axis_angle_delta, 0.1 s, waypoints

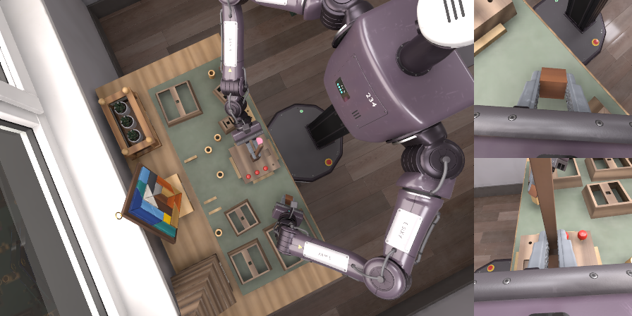R 395 -6 159, 0 86 -50, 100 1 0, 11. L 350 218 67, -41 -40 -82, -70 72 0, 31. Base. Camera 520 84 1191, -5 -11 -99, -90 44 0

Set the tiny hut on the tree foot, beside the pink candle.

right position: 0.0 -0.8 0.2; rotation: -0.87 -0.10 -0.48 0.7; gripper: 3.4
left position: -0.5 -7.9 3.8; rotation: 0.01 0.00 1.00 16.3; gripper: 0.0
base: 0.0 0.0 0.0
